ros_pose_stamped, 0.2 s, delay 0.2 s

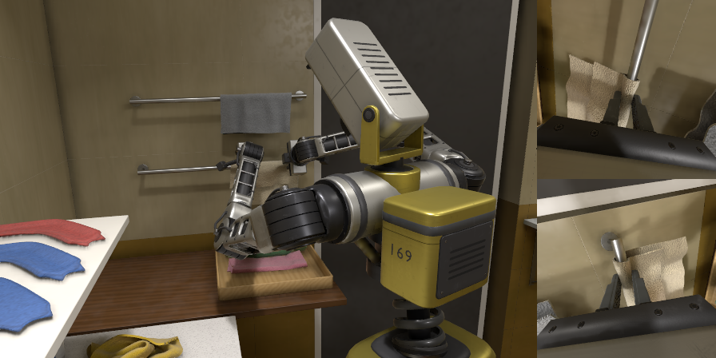R 638 -147 323, 90 -28 -34, -32 11 -94, 20. L 693 13 324, 90 -26 -34, 32 -11 94, 20. Base. Camera -470 559 571, 85 -47 -23, -49 -87 -3
right_pose: {position: {x: 0.6381, y: -0.1466, z: 0.3226}, orientation: {x: -0.481, y: 0.662, z: -0.462, w: 0.341}}
right_gripper: {position: 0.0200}
left_pose: {position: {x: 0.6930, y: 0.0135, z: 0.3236}, orientation: {x: 0.659, y: 0.486, z: 0.349, w: 0.456}}
left_gripper: {position: 0.0201}
base: {forward: 0.0000, left: 0.0000, turn_left: 0.000}

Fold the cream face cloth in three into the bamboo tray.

right_pose: {position: {x: 0.6304, y: -0.1437, z: 0.3246}, orientation: {x: -0.481, y: 0.662, z: -0.463, w: 0.341}}
right_gripper: {position: 0.0176}
left_pose: {position: {x: 0.6859, y: 0.0156, z: 0.3265}, orientation: {x: 0.658, y: 0.484, z: 0.351, w: 0.458}}
left_gripper: {position: 0.0179}
base: {forward: -0.0002, left: 0.0000, turn_left: 0.000}
